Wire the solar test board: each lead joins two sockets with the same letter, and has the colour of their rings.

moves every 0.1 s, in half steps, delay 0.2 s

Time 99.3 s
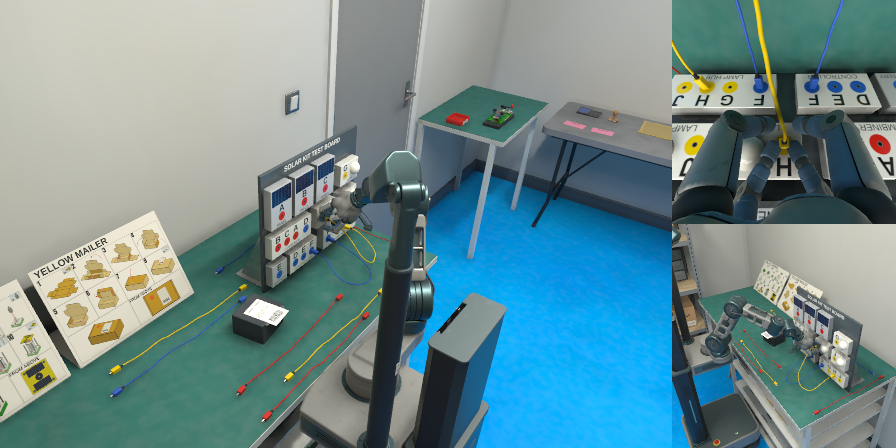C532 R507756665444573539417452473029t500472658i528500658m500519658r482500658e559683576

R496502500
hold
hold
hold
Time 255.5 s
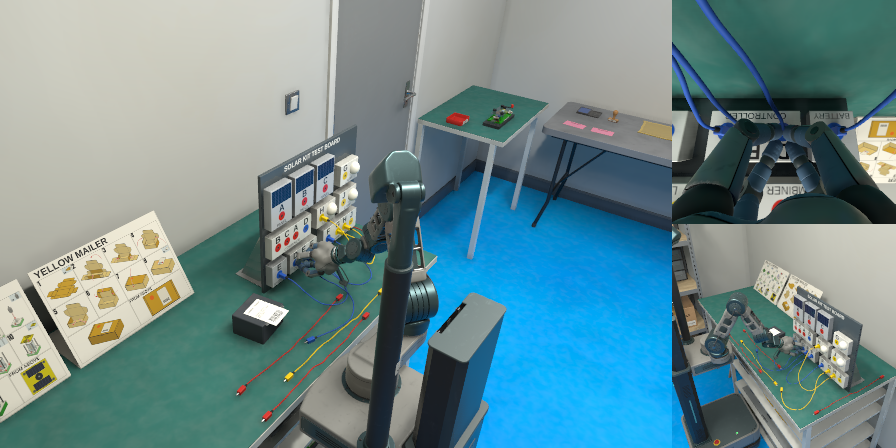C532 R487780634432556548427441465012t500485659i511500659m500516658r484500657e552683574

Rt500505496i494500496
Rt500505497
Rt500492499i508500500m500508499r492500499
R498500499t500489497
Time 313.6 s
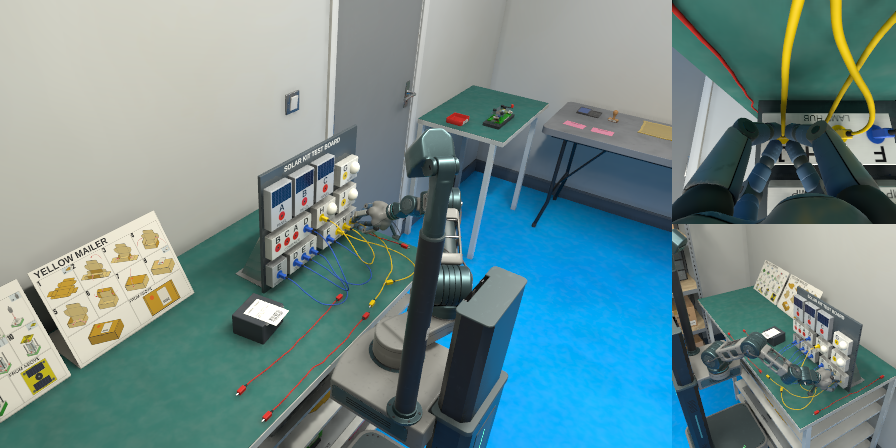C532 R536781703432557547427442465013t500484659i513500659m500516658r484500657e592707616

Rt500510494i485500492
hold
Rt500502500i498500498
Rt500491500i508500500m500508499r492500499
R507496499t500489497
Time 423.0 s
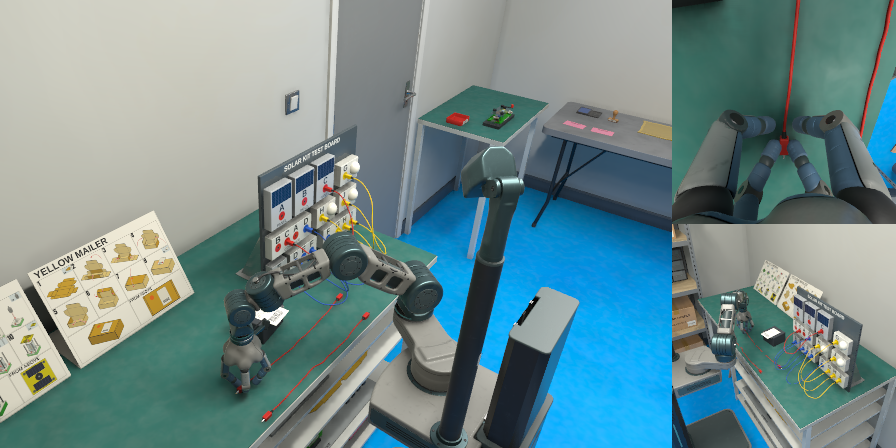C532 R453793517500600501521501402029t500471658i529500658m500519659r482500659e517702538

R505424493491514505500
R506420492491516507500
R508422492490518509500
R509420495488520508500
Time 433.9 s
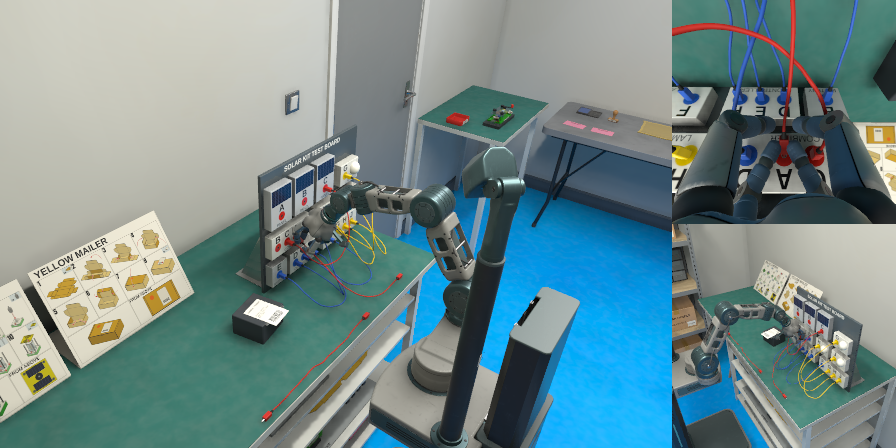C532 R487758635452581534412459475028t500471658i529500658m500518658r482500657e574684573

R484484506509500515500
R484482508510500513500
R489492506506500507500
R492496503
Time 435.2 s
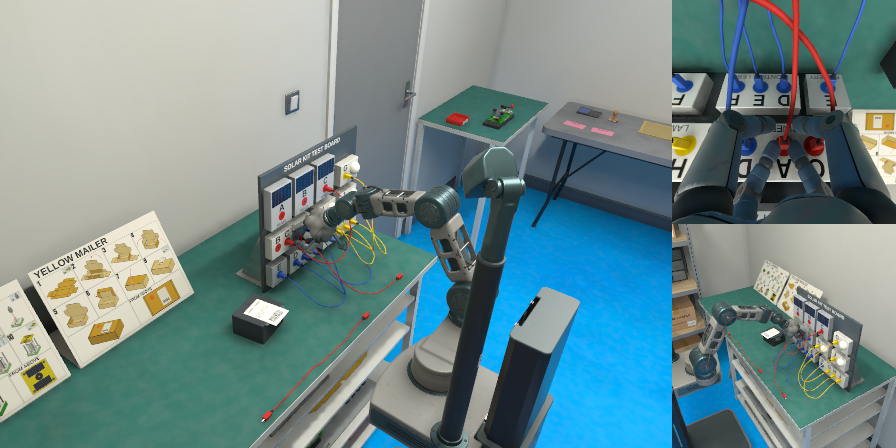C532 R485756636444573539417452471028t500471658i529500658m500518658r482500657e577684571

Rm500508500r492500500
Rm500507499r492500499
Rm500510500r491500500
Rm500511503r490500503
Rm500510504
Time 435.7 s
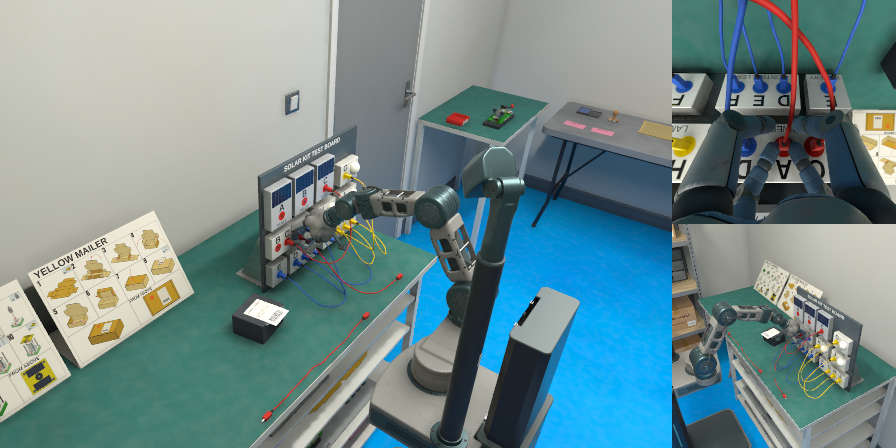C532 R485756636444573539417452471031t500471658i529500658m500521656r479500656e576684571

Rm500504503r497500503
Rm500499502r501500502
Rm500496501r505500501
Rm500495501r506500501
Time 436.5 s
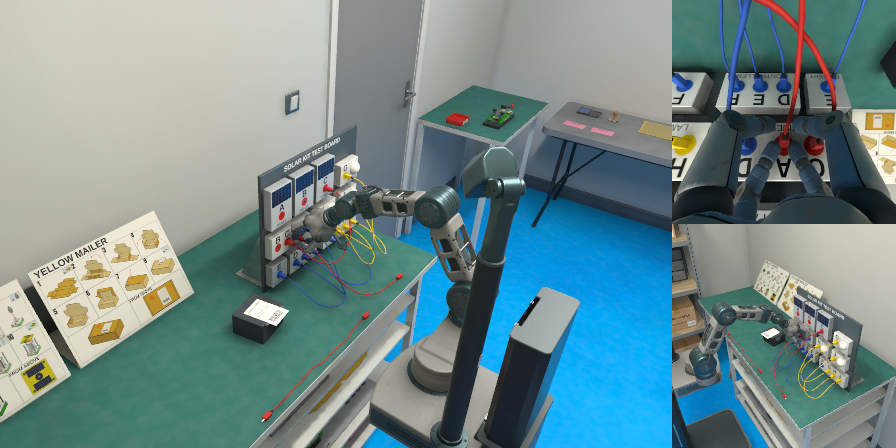C532 R485756636444573539417452471029t500471658i529500658m500520657r481500658e577684571

R501498498507500509500m500511503r489500501
R508494492513502521500m500513504r488500503
R511490489517502527500m500512504r490500504
R511490489516500524500m500508504r499500503e526500479
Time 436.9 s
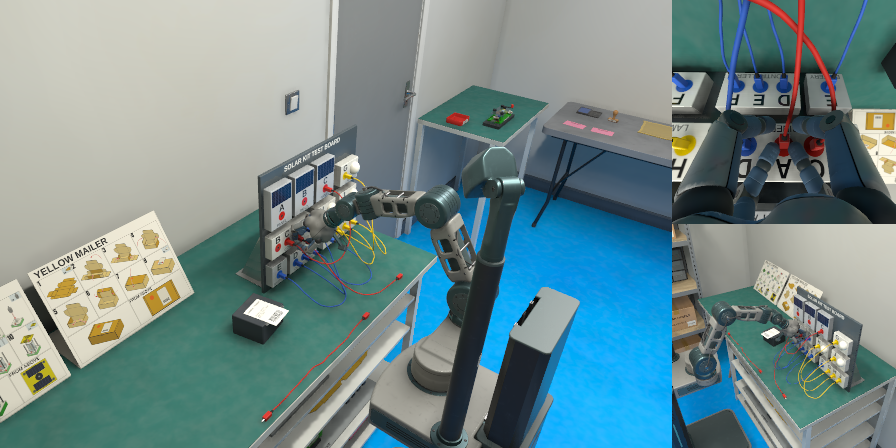C532 R485756636442571540418451470032t500471658i529500658m500522657r477500656e577684570

R507494494511500515500m500499501r505500500e518506484
R505498498m500493498r507500498
Rm500492497
hold
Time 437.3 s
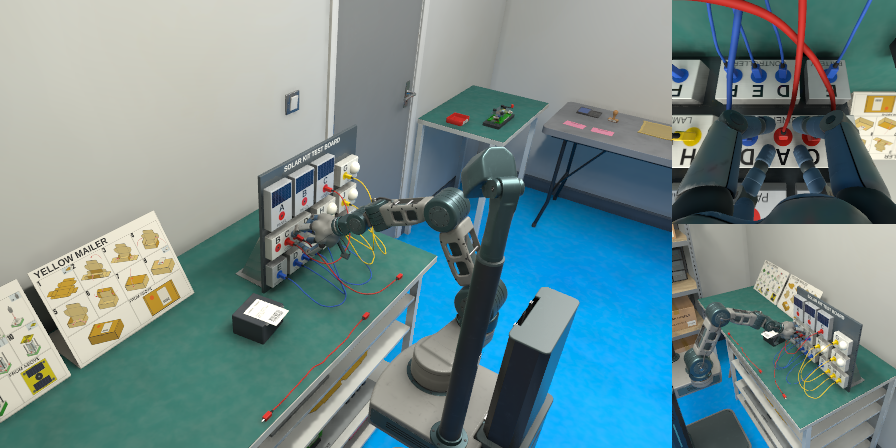C532 R487754634433556548427442465042t500471658i529500658m500532661r471500659e583683566

hold
R501500498m500499499
Rt500511500i491500500m500491499r508500500
Rt500513500i492500501
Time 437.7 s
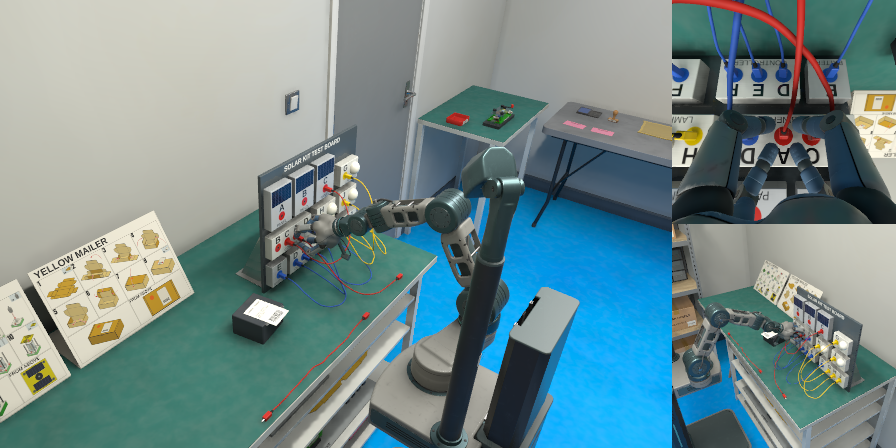C532 R487754634432556548427441465034t500471658i529500658m500525658r475500658e583684565

Rt500512500i492500501r507500500
Ri492500500
Rt500505499i492500500
Rt500506499i491500499
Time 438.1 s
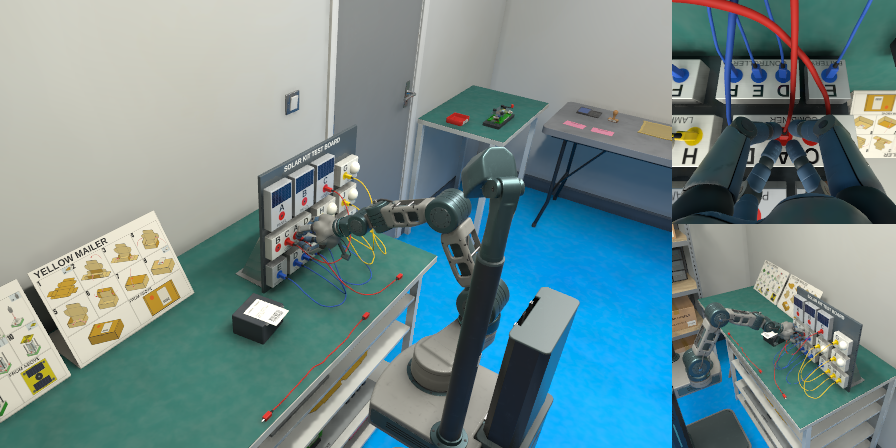C532 R487754634432556548427441465014t500484658i520500659m500516657r483500658e583684565

Rt500507498i491500499
Rt500507497i489500497
Rt500507496i488500496
Rt500506495
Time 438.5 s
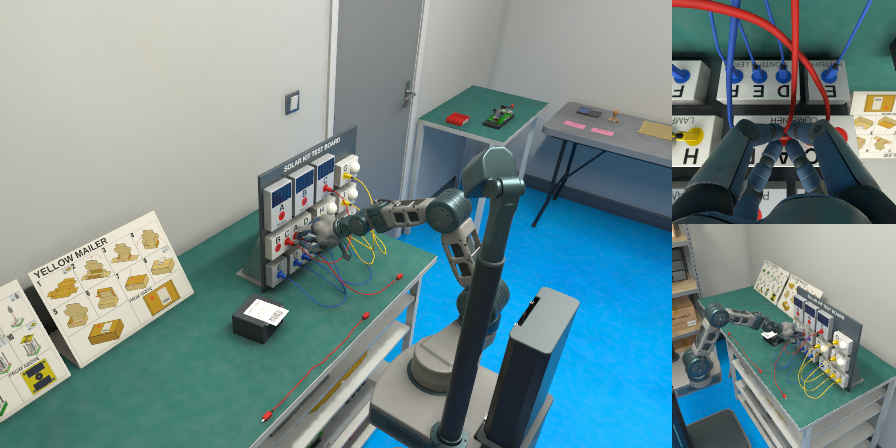C532 R488754634432556548427441465011t500486659i516500661m500516657r484500658e583684565

Rt500506495
Rt500505495
hold
hold
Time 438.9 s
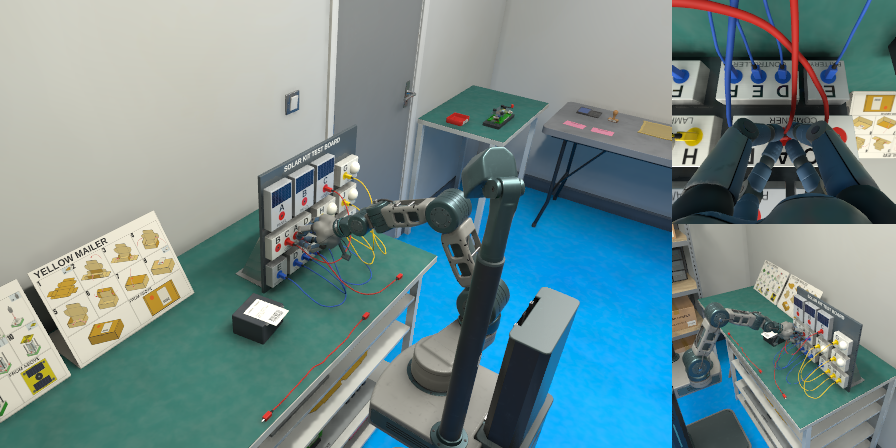C532 R487754633432556547427441465010t500487657i515500661m500516657r484500658e583684565

R498496506
R497492507
R496492509
R494496510
R493498512
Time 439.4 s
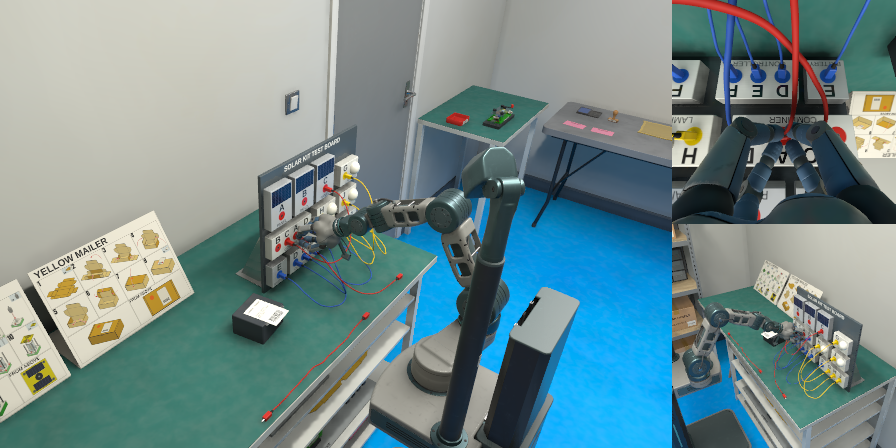C532 R487754633432556547427441465010t500487655i515500661m500516657r484500658e583683565

R491498511
Rt500498504
Rt500500504
R493496512t500502504
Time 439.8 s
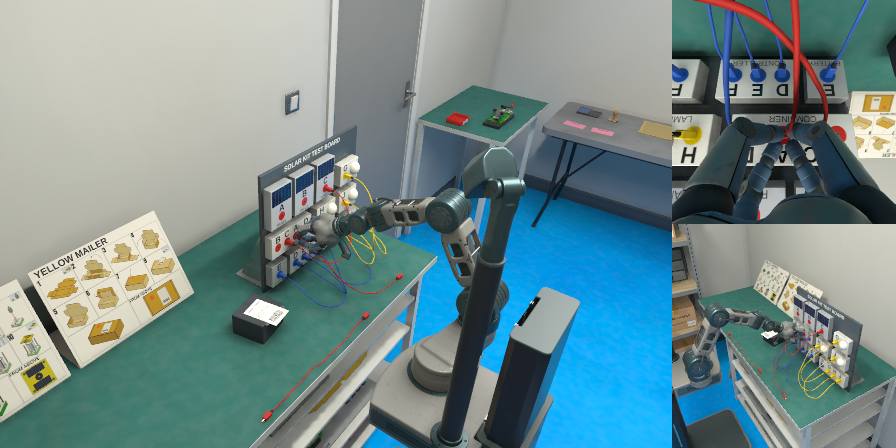C532 R487753633432557547427442465010t500487655i516500661m500516657r484500658e583683566

Rt500501503
Rt500501501
Rt500501498
hold
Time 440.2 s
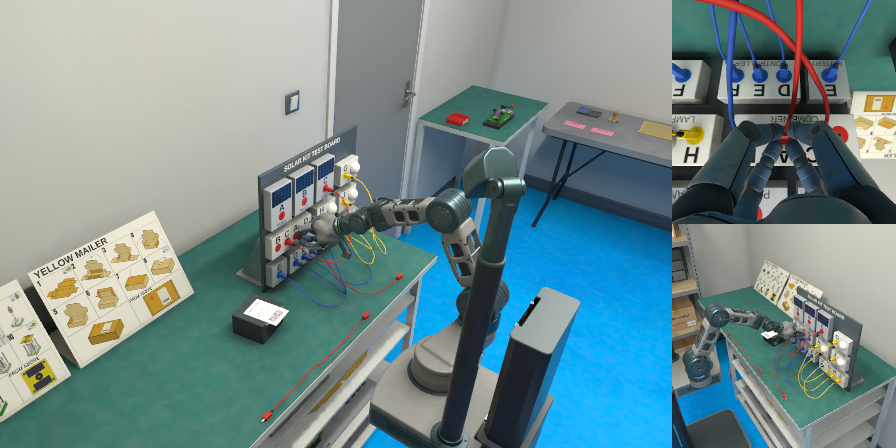C532 R488753634433557547426442466011t500486660i516500661m500516657r484500658e583683566

hold
R487496510t500501497
R486494514t500502496
R483494515t500504495
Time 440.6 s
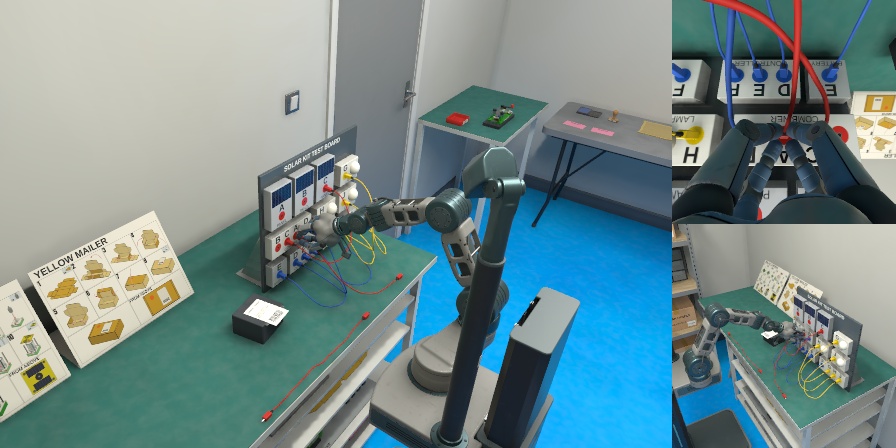C532 R488753634433557547426442466012t500485659i516500661m500516657r484500658e583683566

R482494518t500506495
R482498516t500506497
R482496516t500507499
hold
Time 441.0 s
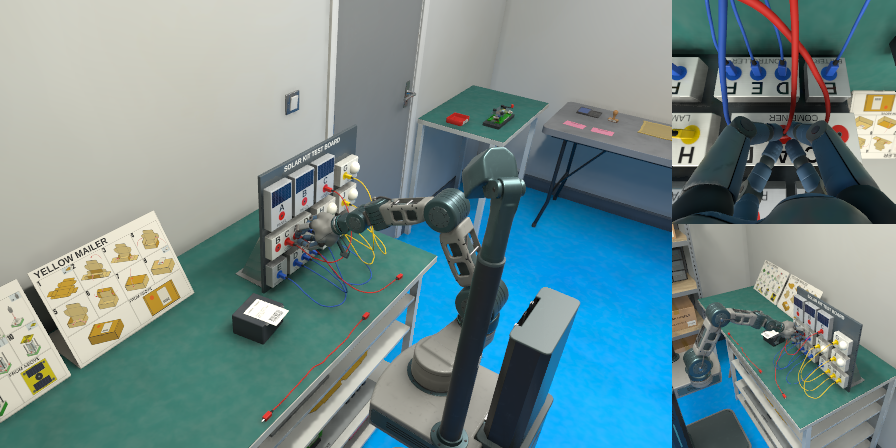C532 R486753634433557547426442465012t500485656i516500661m500516657r484500658e582684566

Rt500501502
Rt500502502
hold
Rt500504500
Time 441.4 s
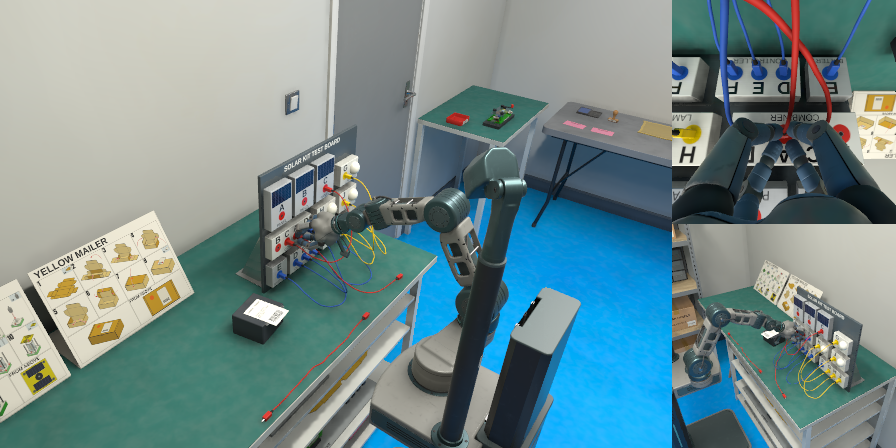C532 R486753635433558547426442466012t500485658i517500661m500516657r484500658e582684567

Rt500504498
R482498512t500505497
R488498508
R494496504
R503496499
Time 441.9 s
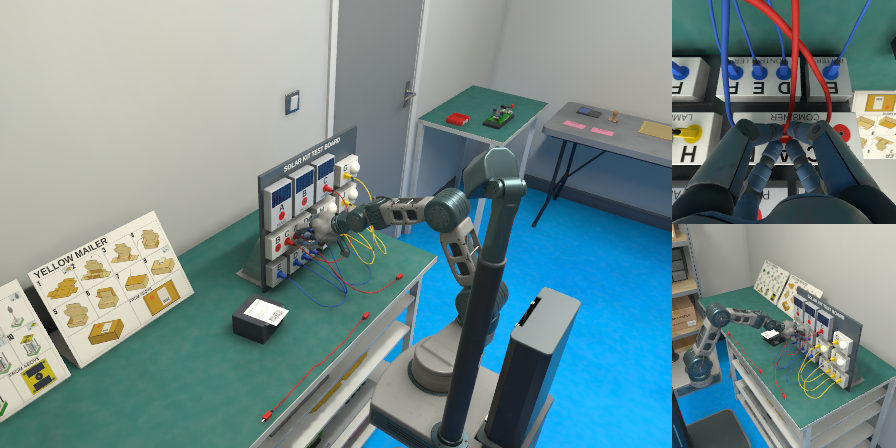C532 R487753635433558547426442466011t500486658i517500662m500516657r484500658e582684567

R506498496t500501499
R504498495t500501498
R503498497
Rt500503497
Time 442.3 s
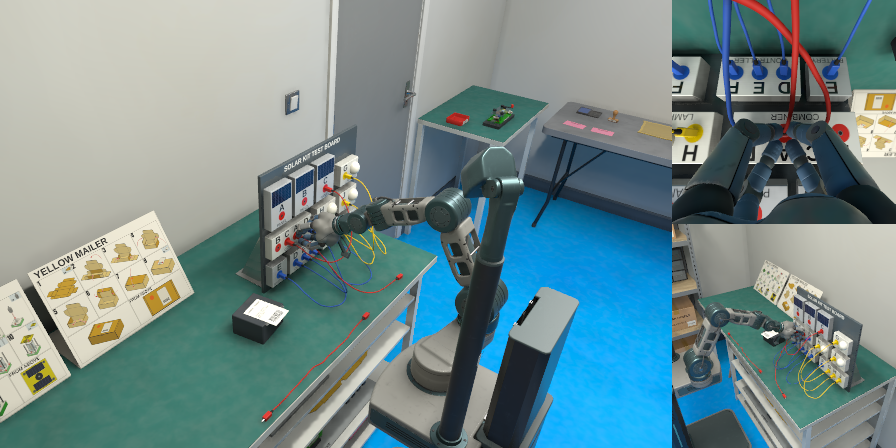C532 R487753634432556548427441465012t500485658i516500661m500516657r484500658e583683566

Rt500505497
Rt500506497
hold
Rt500487499i508500500m500508499r492500499
Rt500489497
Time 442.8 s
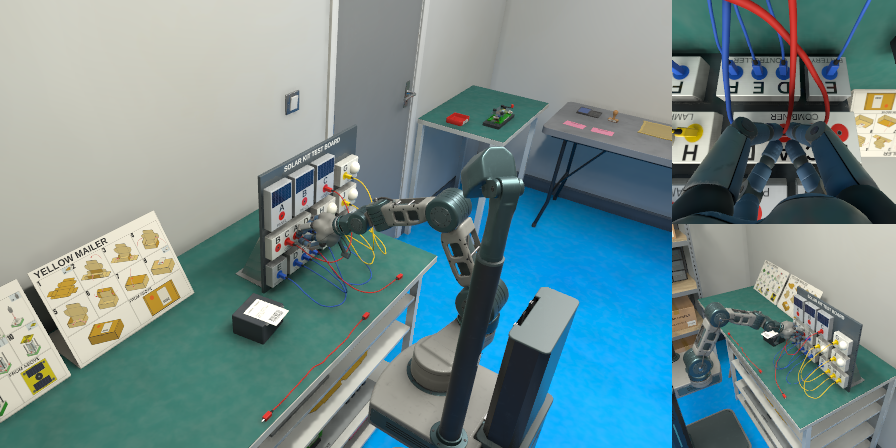C532 R487753634432556548427441465012t500485657i515500661m500516657r484500658e583683565

Rt500490497i508500500m500508499r492500499
Rt500492501i508500500m500510501r491500501
Rt500496503i508500499
Rt500499503i507500499m500505501
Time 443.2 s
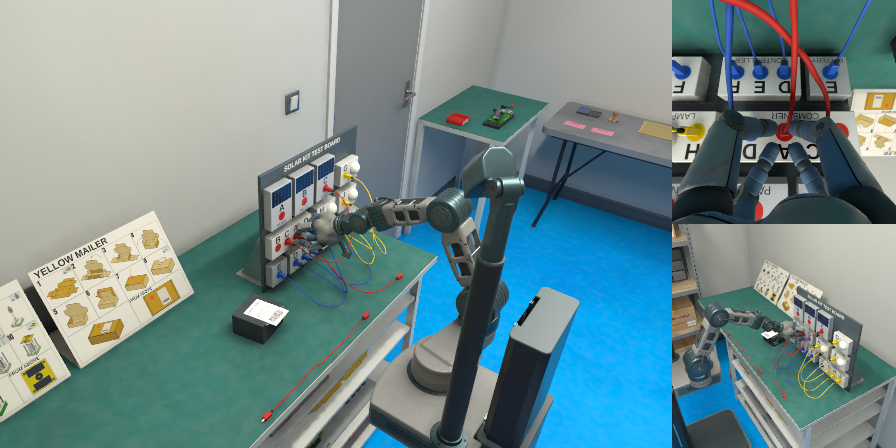C532 R488752634432556548427441465029t500475654i522500661m500523656r477500657e584683565

Ri504500498
Ri500500498
Ri499500498r499500500
hold
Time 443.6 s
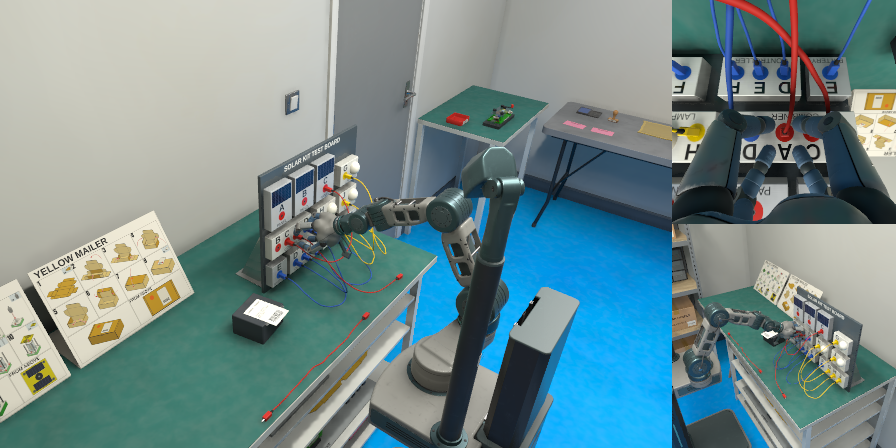C532 R488752634432556548427441465040t500471657i529500660m500530657r471500658e584683565

hold
R510490491499504497500
R524478480496508494500
R538464466492514492500
R546458458491518490500
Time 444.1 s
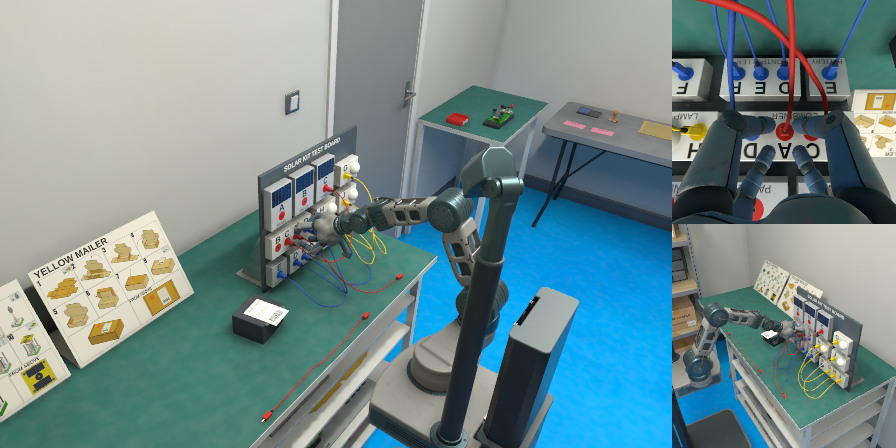C532 R489751633434557549426442467040t500472657i528500658m500530657r470500658e584682564

R552460453488522486500
R554466449485526483500
R549476451485530485500
R543486455485532485500
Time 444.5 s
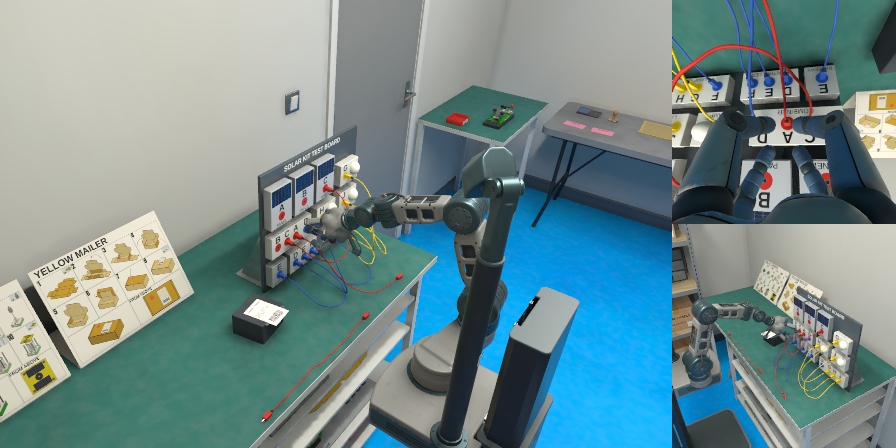C532 R499743624445565552418446482040t500472657i528500658m500530657r470500658e592677556

R539498460484532487500
R533504462483530489500
R531512463483530489500
R530516465481532488500e478506495
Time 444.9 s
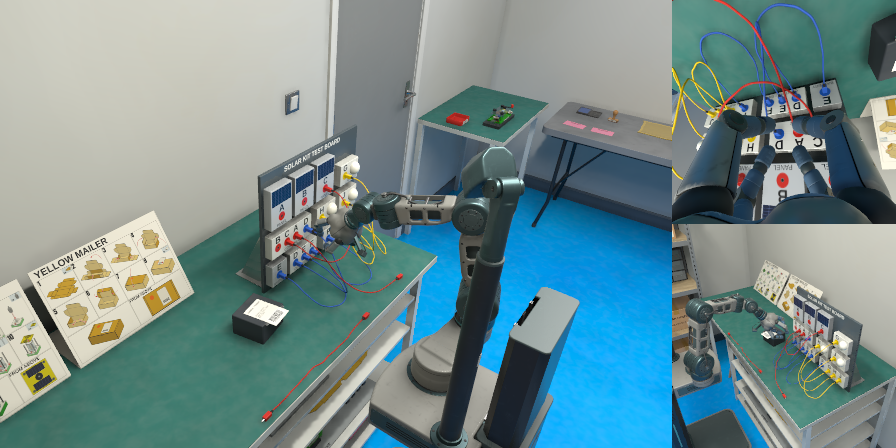C532 R509741615464576554412453506040t500472657i528500658m500530657r470500658e595675551

R529520467480532490500
R531524467482532492500
R531526467482530492500e486498507
R531528467481530494500e488498508
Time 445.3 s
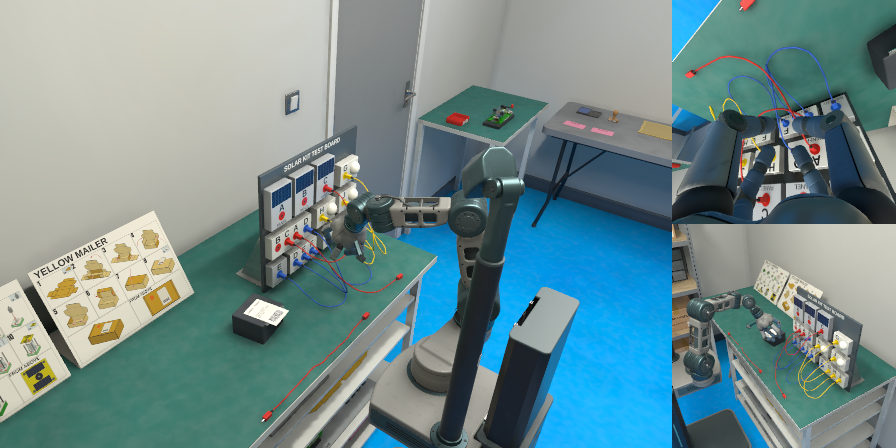C532 R516745608481585550413462531040t500472657i528500658m500530657r470500658e592676551

R530528469481530494500
R534530471480530496500
R531532472479530498500
R531532474479530498500
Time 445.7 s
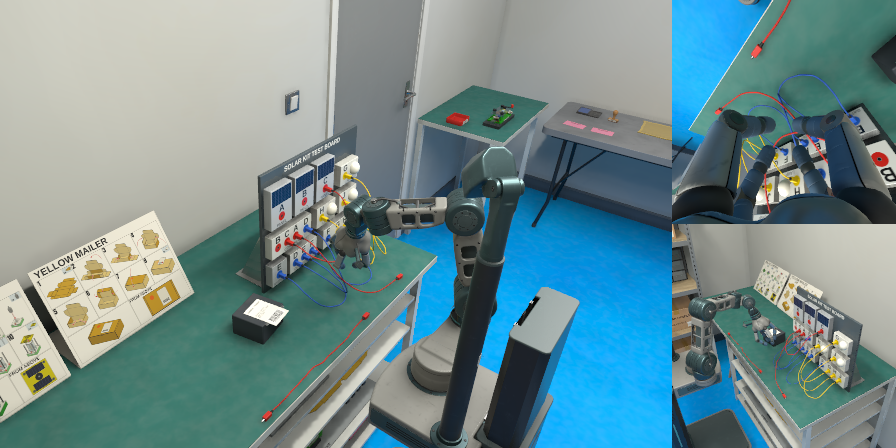C532 R523751601494591541421471554040t500472657i528500658m500530657r470500658e590676552

R528532475478528500500
R526532479478528501500
R526530480477528503500
R520532482477528503500
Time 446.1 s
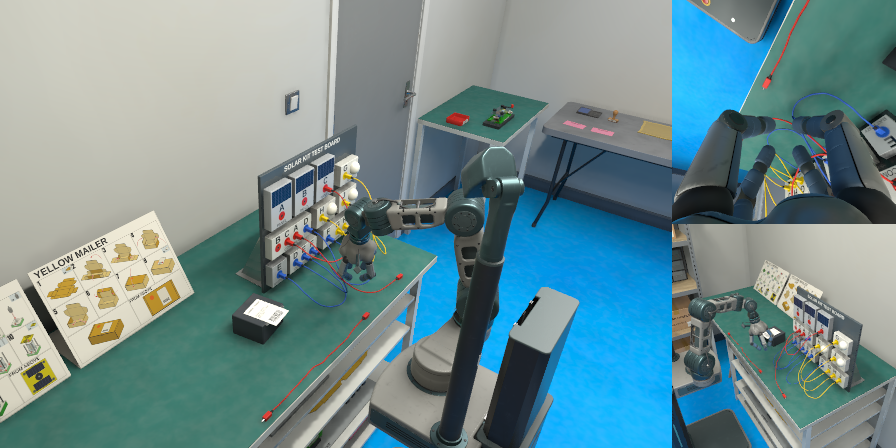C532 R529758595502596527435481574040t500472657i528500658m500530657r470500658e590676552

R518536484476528505500
R516540487478528506500
R515548491482530508500
R509556493484532506500
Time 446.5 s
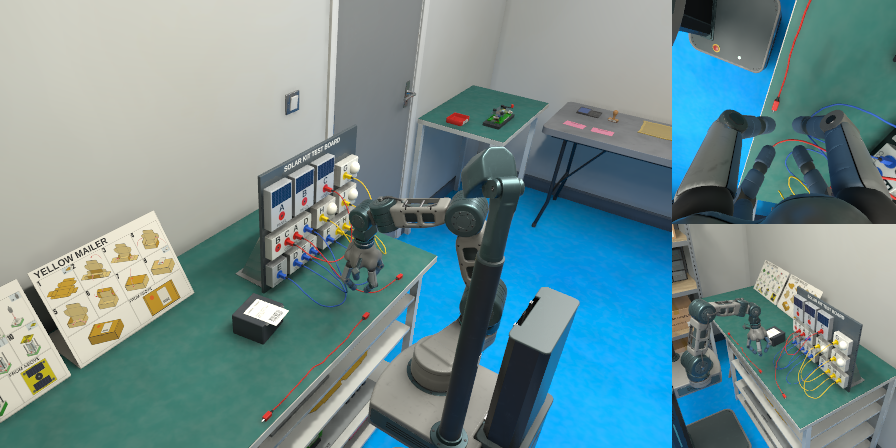C532 R534765590503599510452493588040t500472657i528500658m500530657r470500658e592677552

R506562496489530506500
R503562499493528506500
R503552499497522503500
R500538500497514501500e489514506
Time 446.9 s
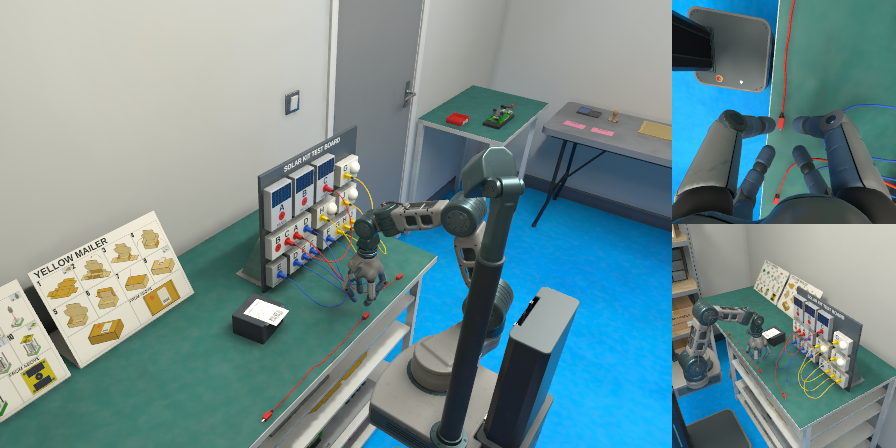C532 R535778589500600500473500596040t500472657i528500658m500530657r470500658e591679555

R500522500499508502500e493512501
R500508500
hold
hold
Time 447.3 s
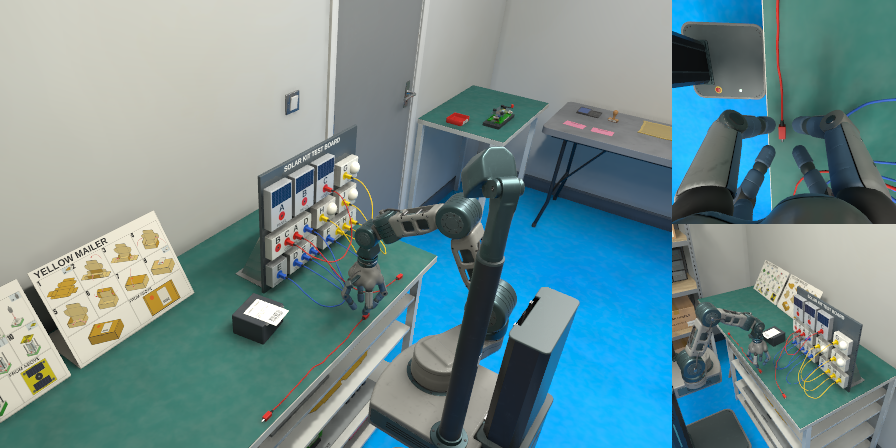C532 R536785589499600499483501599040t500472657i528500658m500530657r470500658e588682557

R500524496500502500500
R499546493
R498552495500502500500
R501540498
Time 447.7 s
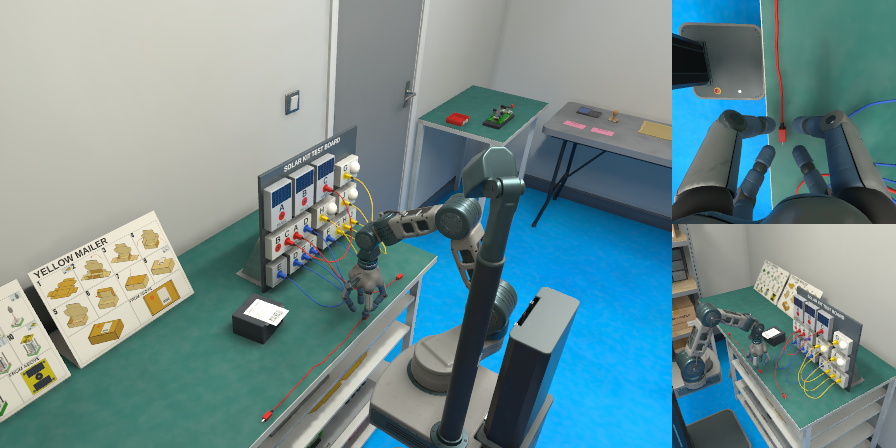C532 R536788588499600499484501599040t500472657i528500658m500530657r470500658e588682557

R503528499
R500516500
R500508500
R500502500
